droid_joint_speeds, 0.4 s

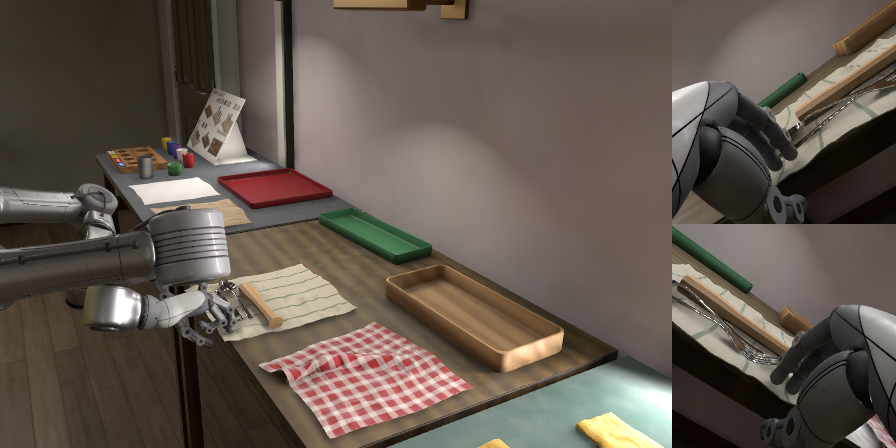R joints 92 46 -100 137 -165 98 -60, 556 -104 4, 54 1 -84, 84 0 54, 32, tips 15 27 135, 25 75 135, 6 75 135, -11 44 71. L joints 63 45 -93 136 -10 -102 106, 559 78 6, 54 0 -84, -84 0 -54, 32, tips 15 -27 134, 25 -75 135, 6 -74 135, -11 -43 71. Torso joints 549. Base. Camera 246 -1166 626, 45 83 -34, 88 -48 1

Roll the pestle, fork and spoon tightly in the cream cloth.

[0.57, -0.45, -0.78, -0.12, 0.05, 0.02, 0.84, 0.72, 0.002, 0.008, 0.000, 0.000, -0.005, -0.001, 0.000, -0.006, 0.000, 0.000, 0.000, 0.000, -0.01, -0.01, -0.07, -0.14, -0.24, 0.05, 0.05, 0.70, 0.000, -0.004, 0.000, 0.000, 0.004, 0.000, 0.000, 0.005, 0.000, 0.000, 0.000, 0.000, 0.000, 0.000, 0.000, -0.003]
